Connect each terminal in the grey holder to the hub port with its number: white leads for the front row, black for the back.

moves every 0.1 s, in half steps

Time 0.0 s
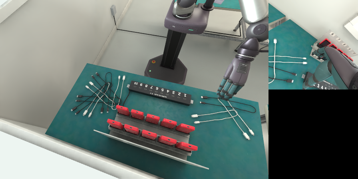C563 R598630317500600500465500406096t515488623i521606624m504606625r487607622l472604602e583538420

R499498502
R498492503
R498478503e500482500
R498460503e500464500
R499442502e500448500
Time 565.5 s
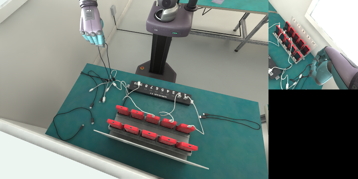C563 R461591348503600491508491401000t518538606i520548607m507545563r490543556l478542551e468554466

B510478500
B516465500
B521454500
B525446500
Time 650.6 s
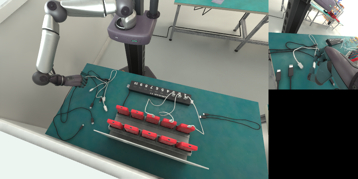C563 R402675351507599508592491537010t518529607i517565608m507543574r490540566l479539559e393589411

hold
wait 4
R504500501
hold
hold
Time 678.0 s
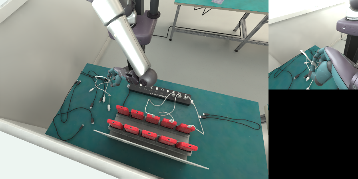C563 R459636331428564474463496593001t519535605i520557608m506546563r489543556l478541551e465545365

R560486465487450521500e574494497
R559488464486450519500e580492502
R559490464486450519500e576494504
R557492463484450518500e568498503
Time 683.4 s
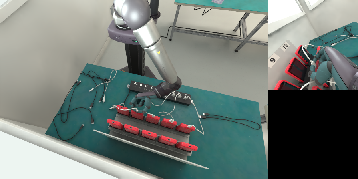C563 R492651294460539417410502544000t519536605i519556608m506546563r489543556l478541551e496563356

R496496499
R497498500
R497500500
R498502503
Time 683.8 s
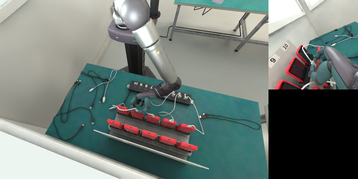C563 R492651294460539417410502544000t519536605i519556608m506546563r489543556l478541551e495563355

R498504503
R499504502
R499506502
hold
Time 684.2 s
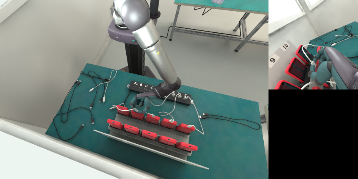C563 R492651293460538417410502544000t519536605i519556608m506546563r489543556l478541551e495564355

hold
Rt500517491i504482488
hold
hold
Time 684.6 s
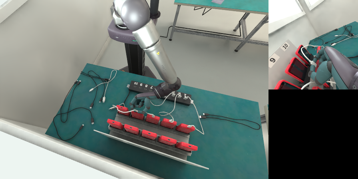C563 R492651293460539417410502544000t519536605i519556608m506546563r489543556l478541551e495564355

hold
hold
R498500503
R498498503
R498494503
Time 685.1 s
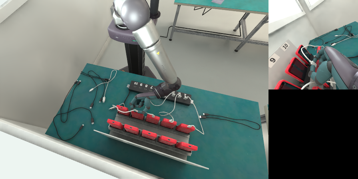C563 R492651293460539417410502544000t519536605i519556608m506546563r489543556l478541551e495563355

R499494504
R499492504
hold
hold
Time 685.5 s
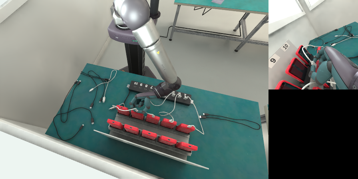C563 R492650294460539417410502544000t517536605i518556608m506546563r489543556l478541551e495563355

hold
hold
R497498500496506502500
R498498499492512504500
R500498500492512504500
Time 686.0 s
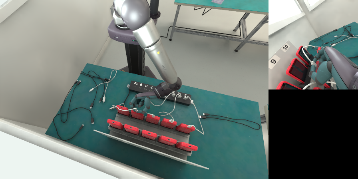C563 R492650293458537417411502546000t517536605i518556608m506546563r489543556l478541551e496564355

hold
R500498503497504500500
hold
hold
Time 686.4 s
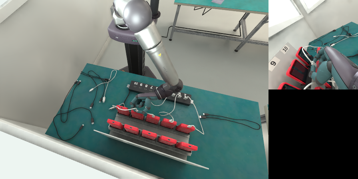C563 R492650293455535418413502549000t517536605i518556608m506546563r489543556l478541551e497565355

hold
R499500502
hold
R498502503
R498502503
R498504503
hold
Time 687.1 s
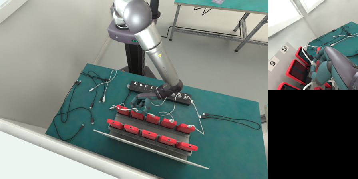C563 R492650293455535418413502549000t517536605i518556608m506546563r489543556l478541551e497566355

R499504502
hold
hold
hold
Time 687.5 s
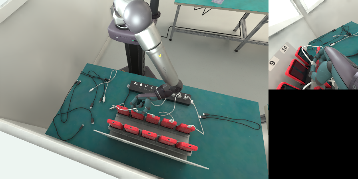C563 R492651293455535418413502549000t517536605i518556608m506546563r489543556l478541551e497566355

hold
R499498502
R498496503
R498494503
R499492504
hold
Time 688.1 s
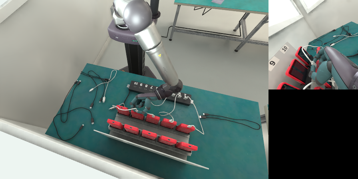C563 R492650293455535418413502549000t517536605i518556608m506546563r489543556l478541551e497565355

hold
R499498504
R499500504
R498502503
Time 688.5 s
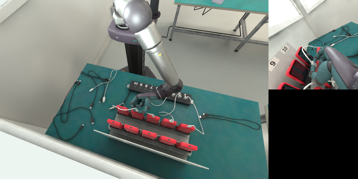C563 R492650294455535418413502549000t517536605i518556608m506546563r489543556l478541551e497565355

R499504502
hold
R499502502
R499502502
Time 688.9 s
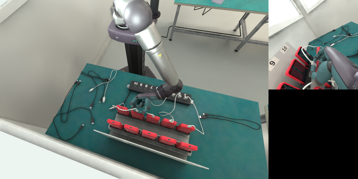C563 R492650293455535418413502549000t517536605i518556608m506546563r489543556l478541551e497566355

hold
hold
R498502503
hold
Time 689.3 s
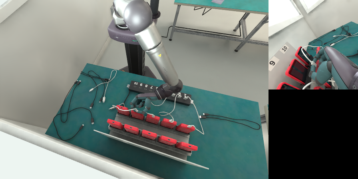C563 R492651293455535418413502549000t517536605i518556608m506546563r489543556l478541551e497566355

hold
R499504504494500501500
R499504504489498502500
R499504504488492499500
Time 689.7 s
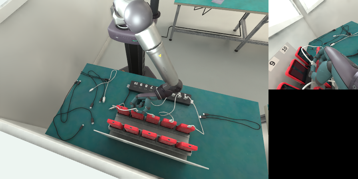C563 R492651294455533417413503549000t518536605i518556608m506546563r489543556l478541551e498566355

R498504503493484492500
R496504502500486490500e478482503
R496502502507494490500
R499504502512508491500
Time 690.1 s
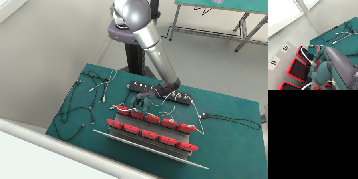C563 R492651293461533414410507543000t518536605i519556608m506546563r489543556l478541551e496564355

R500504500515520496500
R500504500514526501500
R500504500512524507500
R500504503509510512500
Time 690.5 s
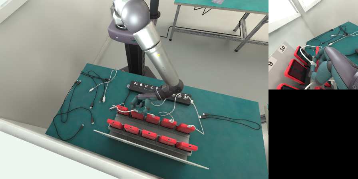C563 R492651293452539421415504553000t518536605i518556608m506546563r489543556l478541551e496566354

R502504504503496512500
R501504506498482513500
R501504506493474512500
R499504504488476509500
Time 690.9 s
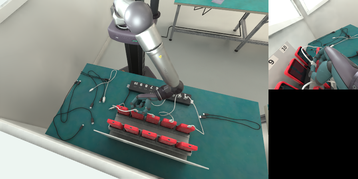C563 R492651293454537419413498549000t518536605i518556608m506546563r489543556l478541551e498567355

R498504506488484503500
R499504504487498498500
R499504504489510492500
R498504503496514492500
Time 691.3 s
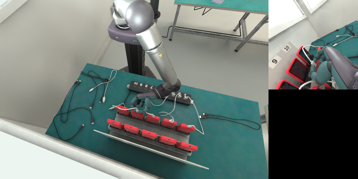C563 R492651293457531415411500545000t518536605i518556608m506546563r489543556l478541551e499566355

R499504502504510491500
hold
hold
R499504502504500498500
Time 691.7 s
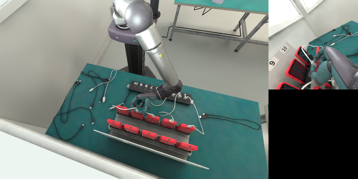C563 R492651293455534417413503549000t518536605i519556608m506546563r489543556l478541551e498566355

hold
hold
hold
R499504504497504500500e498514493
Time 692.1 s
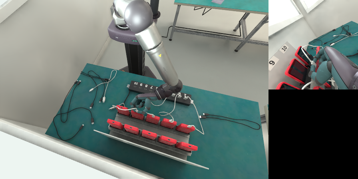C563 R492651293455535418413503549000t518536605i519556608m506546563r489543556l478541551e498566355

Re498514493
R498504503498498496500
R498504503500488490500
R498504503504488488500
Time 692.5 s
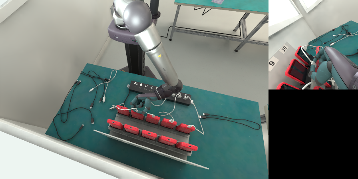C563 R492651293456535417413504548000t518536605i519556608m506546563r489543556l478541551e496566354

R498504503507494488500
R499506502513508492500
R499506502515520496500
R500506500516526502500
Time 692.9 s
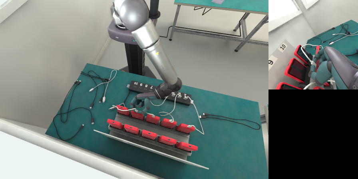C563 R492651293457541419413506549000t518536605i519556608m506546563r489543556l478541551e494564355

R500506500514522508500
R502506501509510512500
R502506504505496514500
R502506504499484514500
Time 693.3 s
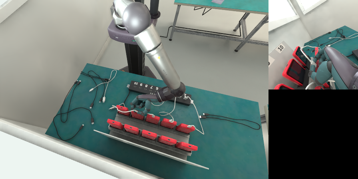C563 R492652293449543425417499556000t518536605i518556608m506546563r489543556l478541551e496567354

R501506506493474512500
R501506506488476509500
R501506506485482504500
R500508507485498497500
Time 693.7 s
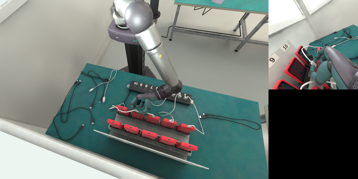C563 R492651293456537418411497546000t518536605i518556608m506546563r489543556l478541551e498566355

R499508504488510493500
R499508504497514490500
R499506502506510492500
R499506502509506494500e486504495
